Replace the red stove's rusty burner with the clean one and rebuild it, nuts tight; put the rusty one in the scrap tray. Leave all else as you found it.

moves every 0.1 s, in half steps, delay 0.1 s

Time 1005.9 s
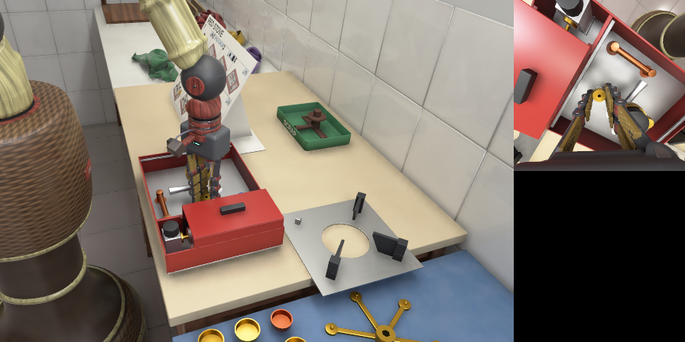C535 R479644428500600500430500571024e419490443

R497496503500624500500
R497496503500624500500
R497496503500624500500
R497496503500624500500
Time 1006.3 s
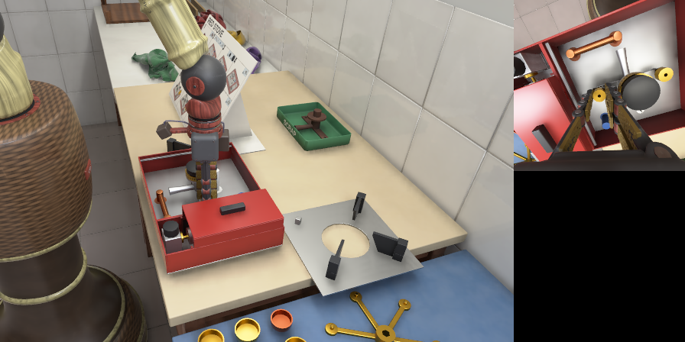C535 R479644428500600500501500600024e419490443

R497496503500622500500
R497496503500622500500
R497496503500624500500
R497496503500624500500
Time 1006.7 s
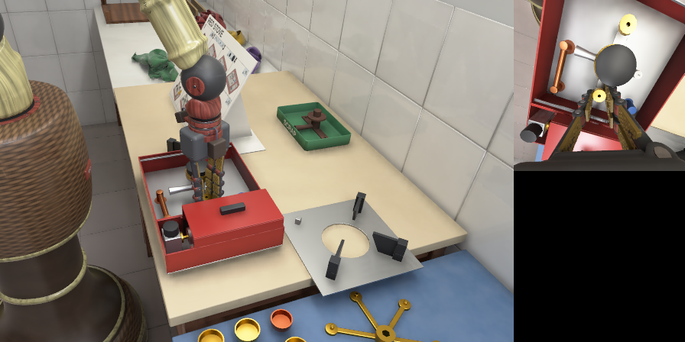C535 R479644427500600500584500554024e420490443

R496496505500624500500
R496496505500624500500
R498496505500624500500
R498496504500624500500
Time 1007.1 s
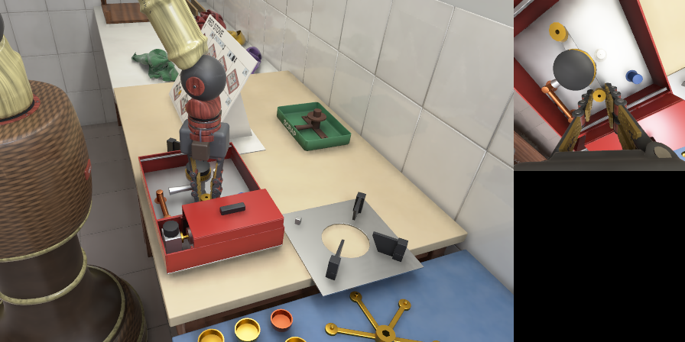C535 R479644427500600500595500467024e419490444

R498496504500622500500
R498496504501622498500
R498498504501624498500
R498496504500606500500
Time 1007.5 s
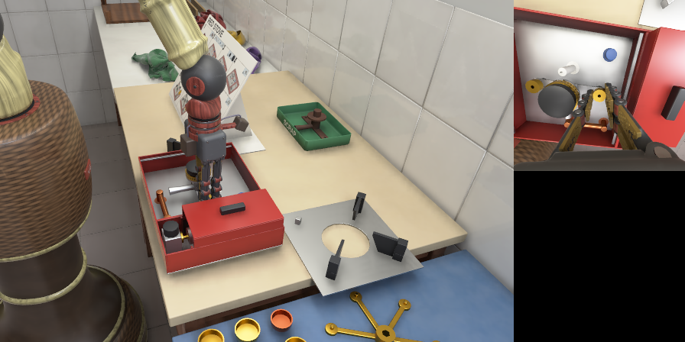C535 R479645427500600500535500406024e419490443

R498496504500560500500
hold
hold
R498496504500500500510
